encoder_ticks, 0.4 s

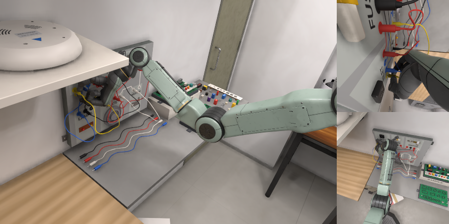R joints -43 46 73 38 -85 142, 545 653 289, -3 100 -5, -9 -6 -99, 0, tips 20 44 128, 24 67 132, 8 54 76, -14 52 67. Torso joints 732. Base. Camera -302 610 790, 78 -29 -55, -26 -96 13
1561,2571,2878,2479,1084,3666,0,20,44,128,24,67,132,8,54,76,-14,52,67,732,0,0,2048

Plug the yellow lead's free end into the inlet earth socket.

1563,2597,2822,2483,1106,3645,0,26,67,114,30,42,114,8,54,76,-14,51,68,732,0,0,2048
